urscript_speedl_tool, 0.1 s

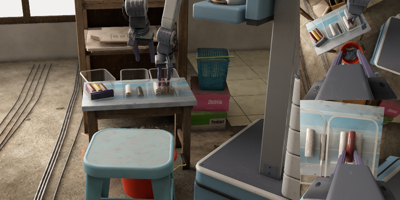R 52 646 1791, -4 94 34, 100 0 10, 25. L -23 467 1563, 10 88 47, 97 3 -26, 46. Camera 1044, 0 38 93, 100 1 0

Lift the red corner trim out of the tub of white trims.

speedl(in_tool([0.000, 0.000, 0.000, 0.00, 0.00, 0.00]), a=5) # right
rq_move(188) # right
speedl(in_tool([0.000, 0.000, 0.000, 0.00, 0.00, 0.00]), a=5) # left
rq_move(109) # left
